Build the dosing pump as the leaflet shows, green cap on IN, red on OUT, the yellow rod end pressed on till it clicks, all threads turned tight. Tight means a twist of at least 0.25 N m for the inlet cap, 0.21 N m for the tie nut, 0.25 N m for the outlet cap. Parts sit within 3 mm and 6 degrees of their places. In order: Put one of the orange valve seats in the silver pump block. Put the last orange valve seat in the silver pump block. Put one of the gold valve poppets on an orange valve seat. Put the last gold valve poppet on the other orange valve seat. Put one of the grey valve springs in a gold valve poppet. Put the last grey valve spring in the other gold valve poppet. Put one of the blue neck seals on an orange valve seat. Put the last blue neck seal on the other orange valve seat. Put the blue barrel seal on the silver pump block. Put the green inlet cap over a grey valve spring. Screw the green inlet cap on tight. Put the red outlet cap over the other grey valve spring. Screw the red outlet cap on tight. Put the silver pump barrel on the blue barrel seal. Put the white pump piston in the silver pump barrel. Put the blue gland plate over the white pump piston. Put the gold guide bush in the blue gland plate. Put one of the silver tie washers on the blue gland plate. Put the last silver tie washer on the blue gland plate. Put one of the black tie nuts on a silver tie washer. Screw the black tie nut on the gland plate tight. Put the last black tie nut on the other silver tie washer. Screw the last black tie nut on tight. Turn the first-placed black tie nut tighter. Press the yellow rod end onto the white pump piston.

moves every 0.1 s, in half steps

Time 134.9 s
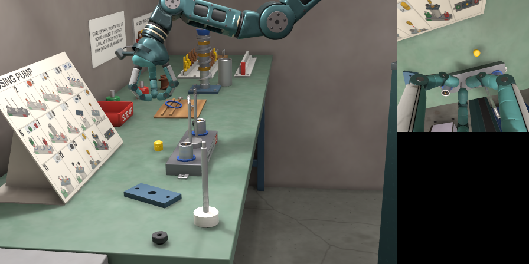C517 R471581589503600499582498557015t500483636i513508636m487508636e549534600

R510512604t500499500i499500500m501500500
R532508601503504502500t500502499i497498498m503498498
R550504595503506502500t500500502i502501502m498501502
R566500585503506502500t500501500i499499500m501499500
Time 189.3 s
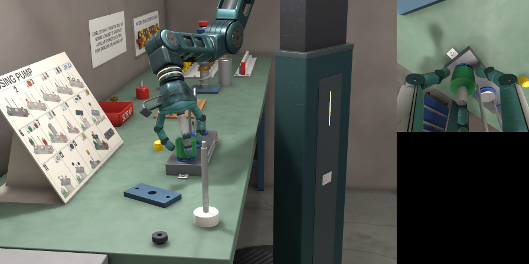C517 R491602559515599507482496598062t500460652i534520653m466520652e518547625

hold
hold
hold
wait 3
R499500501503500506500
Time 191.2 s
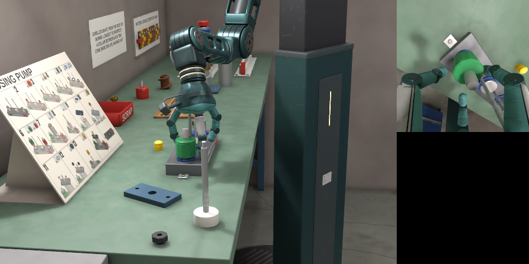C517 R497602564503599517482484597071t500457652i539523652m463522652e526550627

R437500474i493496499
R461502427i499500500
R508504418
R540500470
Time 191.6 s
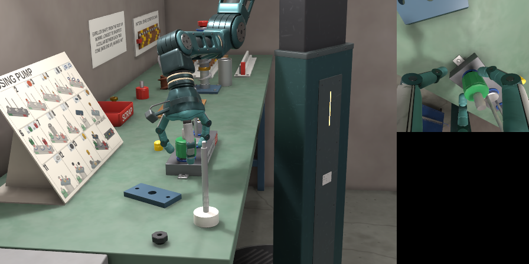C517 R493603550503598518482483597069t500457652i536521652m463522652e520542616

R551496537i501501500
R538496577
R518500585
R471500533i486492499
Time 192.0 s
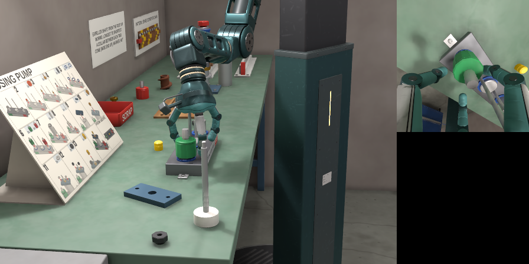C517 R497602564503599517482484597071t500457652i540523652m463522652e526550627

R437502474
R461500427i499499500
R509502417
R543500470
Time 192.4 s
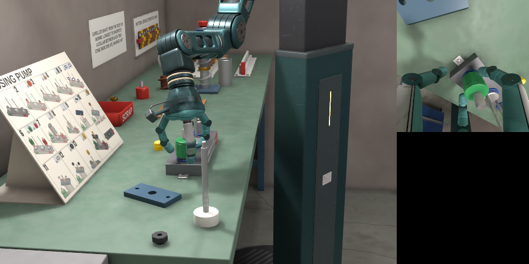C517 R493603550503598518482483597069t500457652i537521652m463522652e520542616

R551498537
R536498579
R516500584
R471500533i486492499
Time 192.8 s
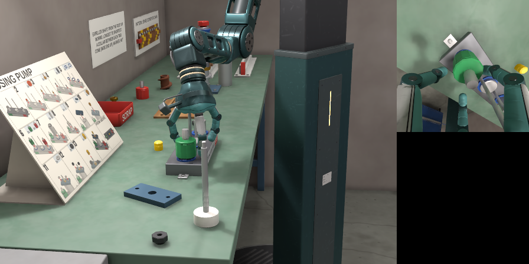C517 R497602564503599517482484597071t500457652i540523652m463522652e526550627

R437500474i494496499
R462500428i499499500
R509502417
R543500470
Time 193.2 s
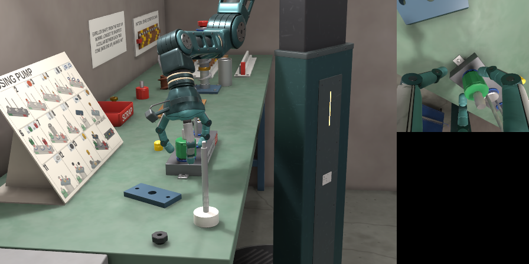C517 R493602550503598518482483597069t500457652i536521652m463522652e520542616

R551498537i501501500
R536498579
R518500585i491495499
R471500533i486492499
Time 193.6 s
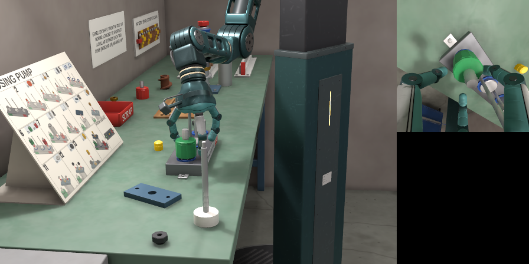C517 R497602564503599517482484597071t500457652i540523652m463522652e526550627

R434502480i494496499
R446500469i499499500
hold
R497500500
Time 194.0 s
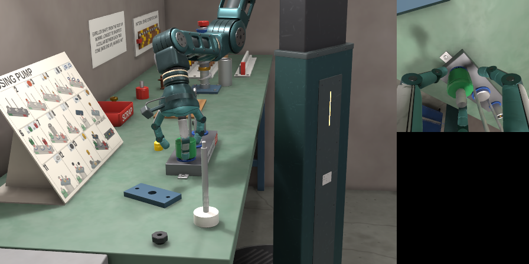C517 R488603559503598518482483597069t500457652i537521652m463522652e520546622

hold
hold
R500500500
hold
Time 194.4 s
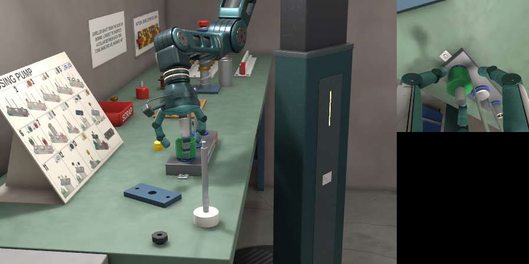C517 R489602560503598517482484597069t500457652i537521652m463522652e520546622

R497502497
R499500499
hold
hold
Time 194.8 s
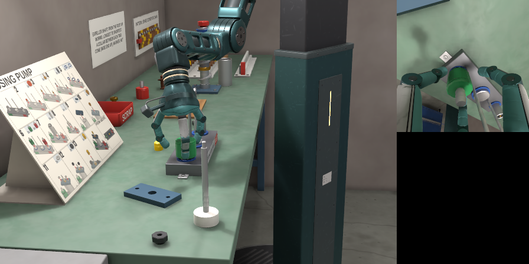C517 R489602559503598517483484597069t500457652i537521652m463522652e520545622

hold
hold
R515500458
R531500429
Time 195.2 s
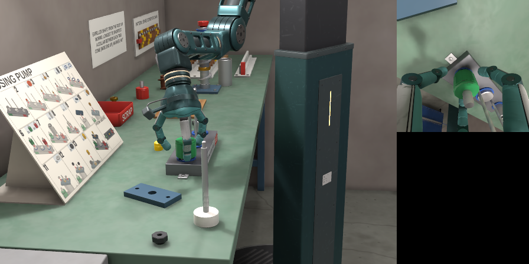C517 R491602554503598517483484597069t500457652i537521652m463522652e519544619

R545500469
R549500534
R534500573
R516502584
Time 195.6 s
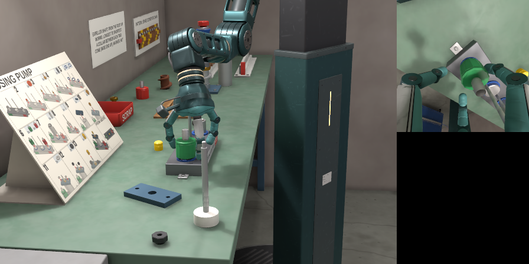C517 R497602560503599517482484597076t500457652i545526653m463522652e525548623

R474500536i487492499
R438500476
R461500427i499499500
R508502415
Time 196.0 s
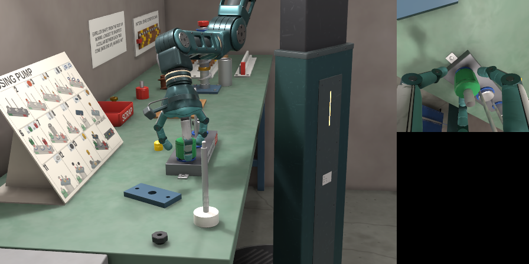C517 R491603553503598517482483597068t500457652i536521652m463522652e520544619

R540500470
R550496538
R536498579
R518502585
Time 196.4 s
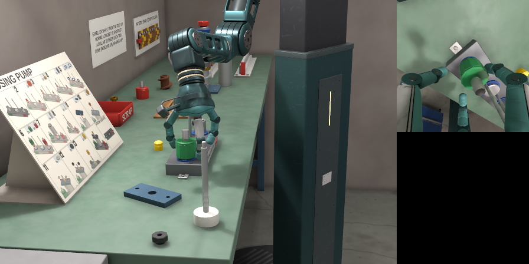C517 R498602560503599517482484597075t500457652i545526653m463522652e524548623

R472500535i487492499
R437500472
R461500427i499499500
R509502420
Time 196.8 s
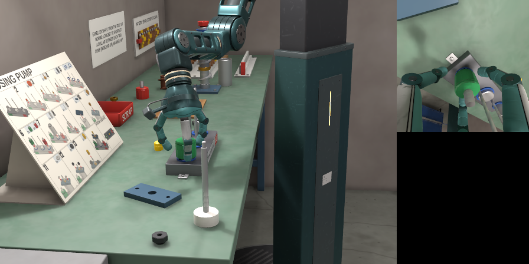C517 R490603553503598518482483597069t500457652i536521652m463522652e520544619

R542500471
R551496537i501501500
R536498576
R516502584i492495499
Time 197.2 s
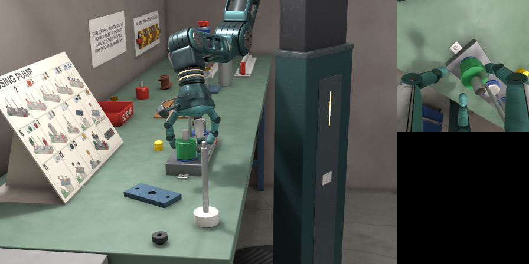C517 R498602560503599517482484597076t500457652i545526653m463522652e525548623

R471500533i487492499
R438500473
R461500427i499499500
R508502418
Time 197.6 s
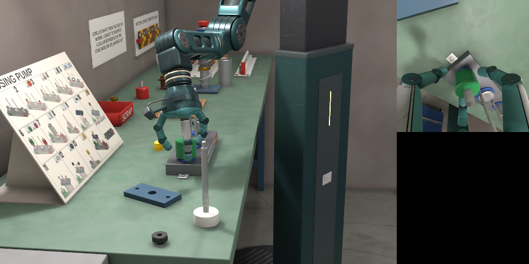C517 R490603553503598518482483597069t500457652i536521652m463522652e520544619

R542500471
R551496537
R538498577
R516502584
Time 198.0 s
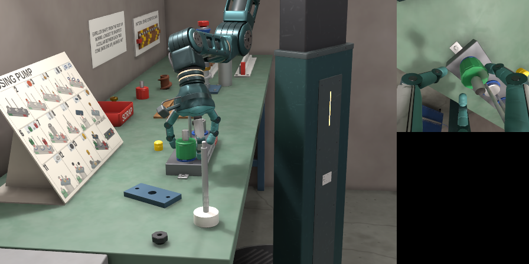C517 R498603560503599517482484597076t500457652i545526653m463522652e525548623

R471500533i486492499
R437500474i494496499
R462500428i499499500
R509502417
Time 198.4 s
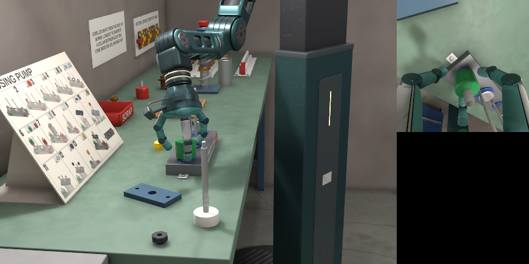C517 R490603553503598517482483597069t500457652i536521652m463522652e520544619

R542500468
R550496538
R536498579
R518500585
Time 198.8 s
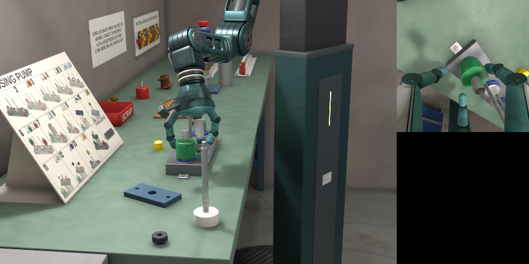C517 R498602560503599517482484597076t500457652i545526653m463522652e525548623

R472500535i487493498
R437500474i494497499
R461500427i499499500
R509502417
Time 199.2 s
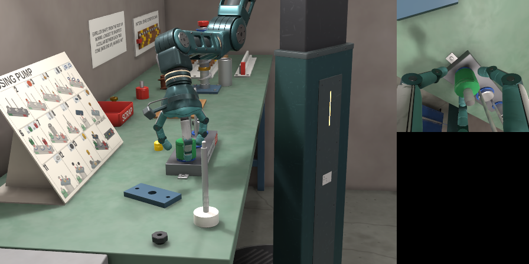C517 R490603553503598517482483597069t500457652i537521652m463522652e520544619

R542500468
R551498537
R536498579
R516500587
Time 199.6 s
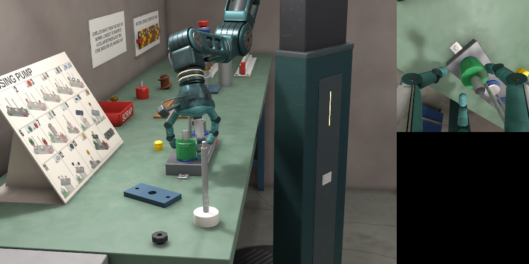C517 R498602560503599517482484597076t500457652i545526653m463522652e525548623

R471500533i487492499
R434500480i494497499
R446500469i499499500
hold
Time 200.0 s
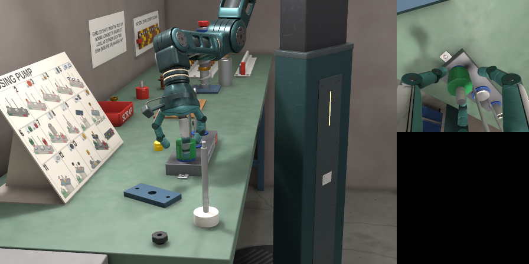C517 R488603559503598518482483597069t500457652i536521652m463522652e520546622

R497500500
Ri501501500
R506498497
R518500458
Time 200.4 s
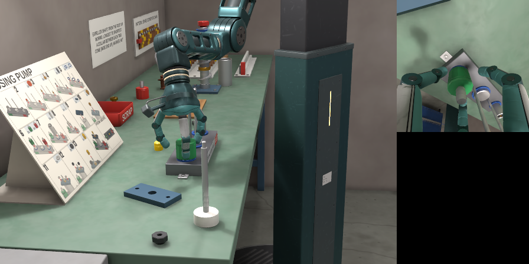C517 R489602558503598517483484597070t500457652i537522652m463522652e520545622

R530502427
R542500468
R549500534
R535500577
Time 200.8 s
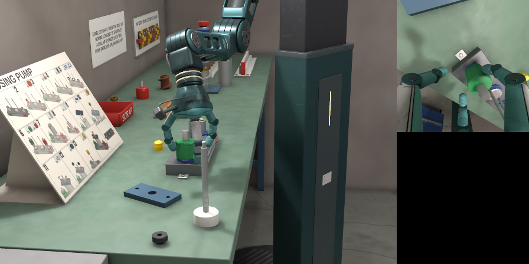C517 R496602555502599517482484597078t500457652i548528653m463522652e523545619

R516500587i492496499
R472498538i487492499
R437500474i494496500
R462502426i499499500
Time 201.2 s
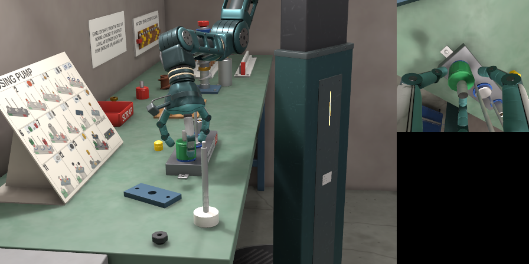C517 R490602559503599517483484597069t500457652i536521652m463522652e521547623

R508502415
R540500470
R550498538
R536498579
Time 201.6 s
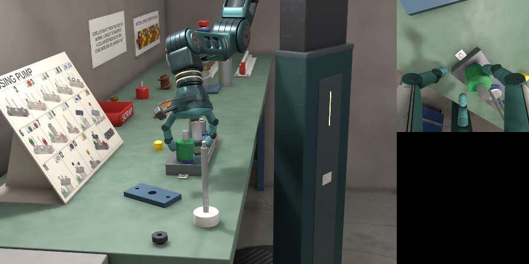C517 R496602555502599517482484597078t500457652i548528653m463522652e523545619

R518500585
R472500535i487492499
R437500474i494497499
R461500427i499499500
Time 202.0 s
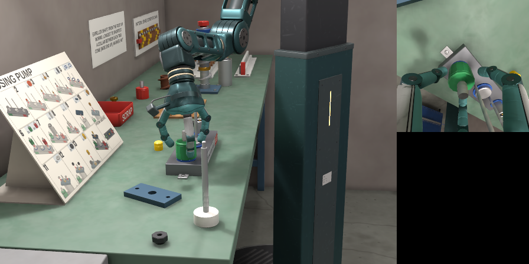C517 R490602559503598517483484597069t500457652i536521652m463522652e521547623

R509502417
R543500470
R551498537
R536498579
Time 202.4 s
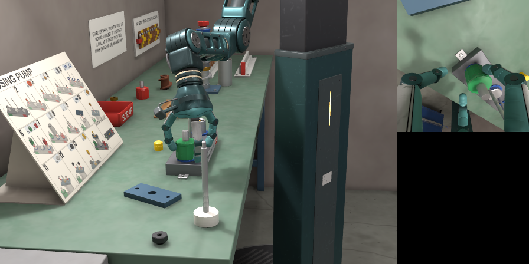C517 R496602555502599517482484597078t500457652i548528653m463522652e523545619

R516502587
R472500538i487492499
R435500481
R446500469i499499500
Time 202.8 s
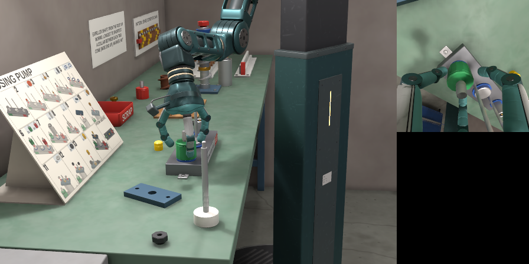C517 R490602560503599517482484597069t500457652i536521652m463522652e521547624

hold
hold
hold
hold
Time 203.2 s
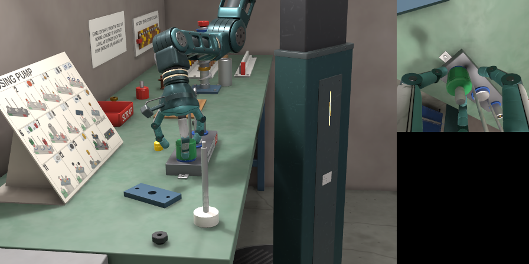C517 R489602560503598517482484597069t500457652i537521652m463522652e520545622

hold
hold
R501500499
hold
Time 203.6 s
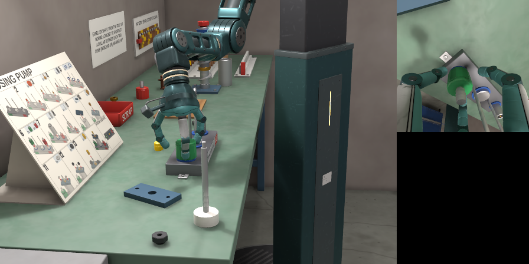C517 R489602559503598517482483597069t500457652i537521652m463522652e520546622

hold
hold
hold
R501500499494490500500t500505500i496498500m504498500
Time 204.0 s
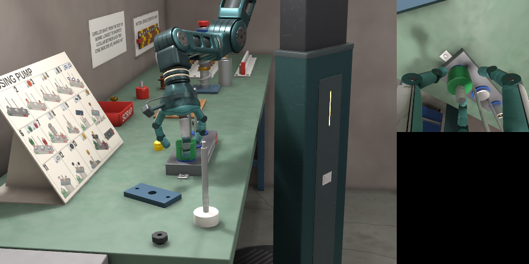C517 R489602559503599517482484597069t500457652i537521652m463522652e520546622

R503500500489478500500
R507502502484466501500t500505500i496498500m504498500
R508502503482462501500t500502500
R507502502483466500500t500507499i491495498m509495498
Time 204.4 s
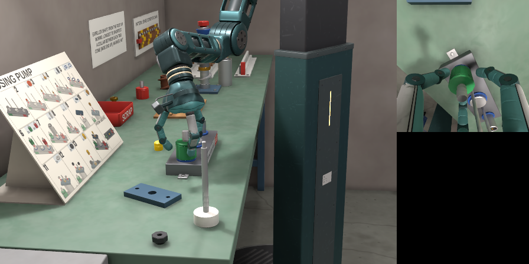C517 R490602559499600505459495591059t500462652i533519652m467519652e521548626

R504500499486474500500t500501500i498499500m502499500
R501502499492484500500t500499500i501501500
Ri504502501m497502501
hold
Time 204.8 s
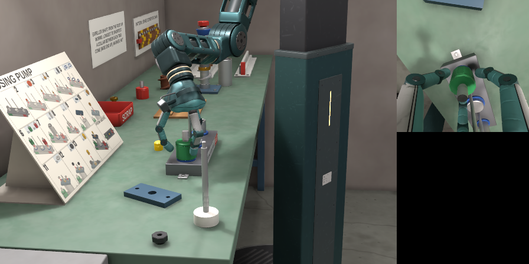C517 R491603559499600500450500586057t500463652i532519652m468518652e521549628

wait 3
Rt500504500i496498500m504498500
hold
Rt500504500i496498500m504498500
Rt500504500i496498500m504498500
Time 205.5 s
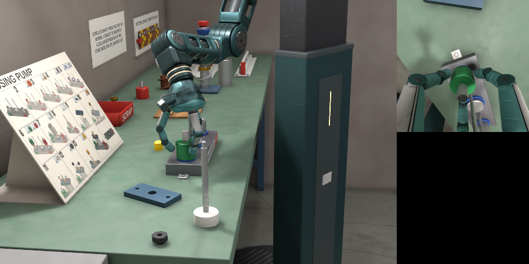C517 R490603559499600500450500586050t500467652i529517652m471517652e521549628

Rt500504500i496498500m504498500
Rt500499500i496498500m500500501
Rt500502499m503498499
Rt500507498i492495497m509495497
Rt500512496i487492494m515491493
Rt500513496i485491493m516491493
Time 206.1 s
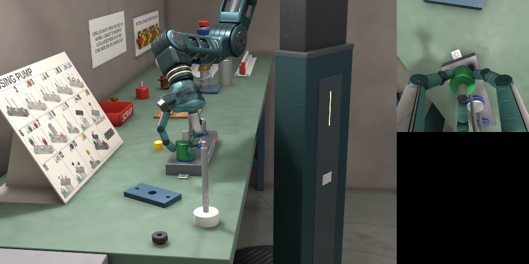C517 R490603559499600500450500586044t500469652i526515652m473515652e521549628

R500498500500512500500t500512496
R500498500500534500500i486492494m515491494
R500498500500548500500
R501498501500552500500
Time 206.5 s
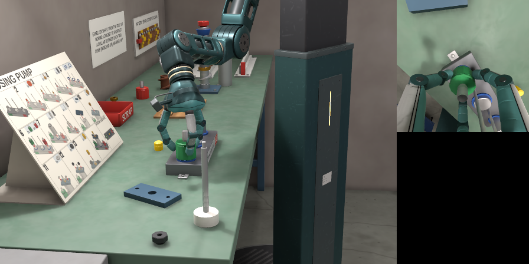C517 R490603559500600500473500596044t500469652i525515652m473515652e523551630

R500498500500552500500
R500498500500552500500
R501498499500552500500
R501498499499554501500
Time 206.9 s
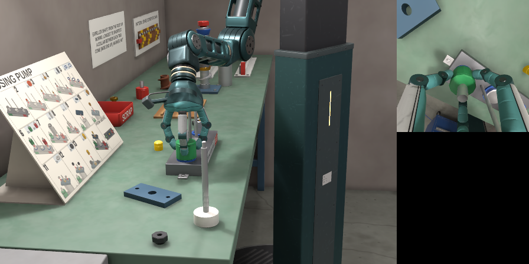C517 R490603559500600500512500599044t500469652i526515652m473515652e527553632

R501498499499542501500
R501498499500520500500
hold
hold
Rt500508498i489494496m511493496
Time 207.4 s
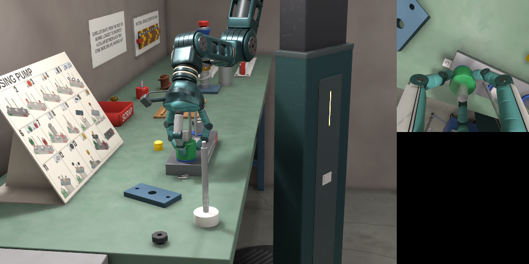C517 R491603559500600500526500597045t500469652i526515652m473516652e529554633

Rt500503499i496498499m504498499
Rt500499500i501500500m499500500
Rt500499500
Rt500498500i501501500m499501500
Rt500498500i501501500m498501500
Rt500496500i503502500m497502500
Rt500498500
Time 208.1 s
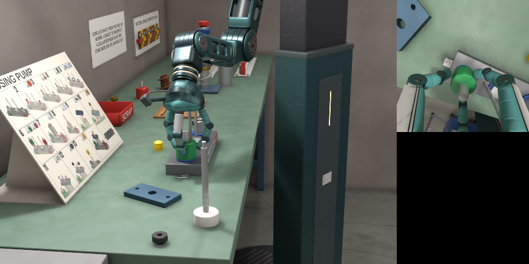C517 R491603559500600500526500597051t500466652i529517653m470517652e529554632

Rt500498500i503502500
Rt500499500m499501500
R500500503500496500500
R500500503500482500500t500499500
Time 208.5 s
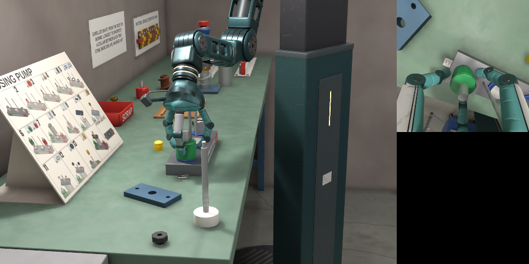C517 R491603559500600500523500597056t500464652i532518653m468518653e528554633

R500500500500466500500
R500500500500450500500
R500500500500442500500
R500500500500438500500
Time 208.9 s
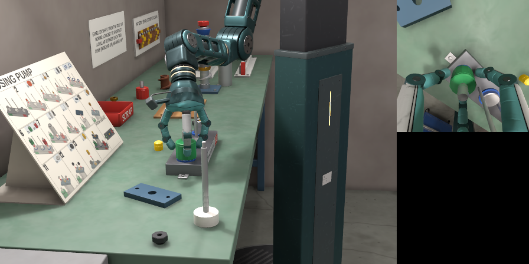C517 R491603559499600500485500599057t500463652i532518653m468518653e526553632

R500498500500440500500
R500498500500446500500
R499500499500458500500
R500500500500476500500
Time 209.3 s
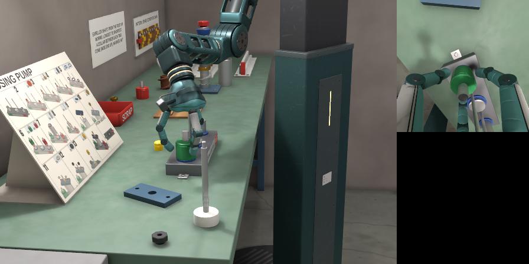C517 R491603559499600500451500587057t500463652i532518653m468518653e521550628

hold
hold
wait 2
Rt500504500i495497500m504497500
hold
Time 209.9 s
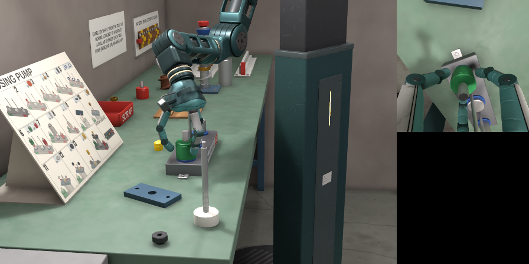C517 R491603559499600500450500587055t500464652i531518653m469518653e521549628

Rt500504500m504497500
Rt500504500i495497500m504497500
Rt500504500i499500500m504497500
R500500500t500504501m501500500
Rt500502499i494497498m504497498
Rt500507497i488493495m510494495
